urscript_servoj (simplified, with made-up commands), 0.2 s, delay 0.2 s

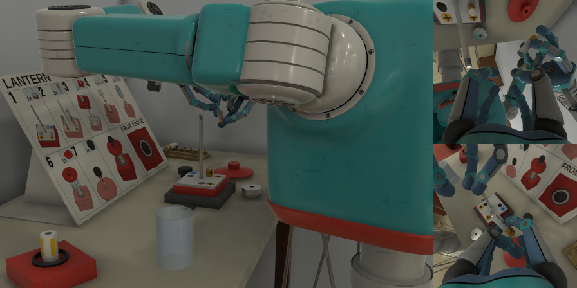R joints 36 25 -6 117 74 -97 118, 440 -118 158, 16 75 -65, 49 -63 -60, 6, tips 0 23 85, 10 0 124, 0 43 123, -14 0 126. L joints 89 31 -67 82 -50 72 44, 403 -56 208, -43 -57 -71, 89 -41 -21, 32, tips 0 22 123, 22 0 123, 0 -23 123, -23 0 123. Torso joints 390. Base. Camera -231 739 357, 61 -76 -24, -78 -63 0
right: servoj([0.6254, 0.4302, -0.1027, 2.0396, 1.2840, -1.6913, 2.0635])
right: rq_move(242)
right: set_thumb([0.000, 0.023, 0.085])
right: set_index([0.010, 0.000, 0.124])
right: set_middle([0.000, 0.043, 0.123])
right: set_ring([-0.014, 0.000, 0.126])
left: servoj([1.5610, 0.5407, -1.1766, 1.4258, -0.8793, 1.2632, 0.7740])
left: rq_move(191)
left: set_thumb([0.000, 0.022, 0.123])
left: set_index([0.022, 0.000, 0.123])
left: set_middle([0.000, -0.023, 0.123])
left: set_ring([-0.023, 0.000, 0.123])
set_torso([0.390])
set_base([0.000, 0.000, 0.0000])

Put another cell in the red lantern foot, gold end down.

right: servoj([0.4966, 0.3097, -0.0281, 2.2140, 1.2558, -1.6607, 2.6083])
right: rq_move(243)
right: set_thumb([0.000, 0.023, 0.084])
right: set_index([0.007, 0.000, 0.122])
right: set_ring([-0.011, 0.000, 0.123])
left: servoj([1.5063, 0.7100, -1.2178, 1.6858, -0.8885, 0.8817, 1.2660])
left: set_middle([0.000, -0.022, 0.123])
set_base([0.000, 0.000, -0.0001])
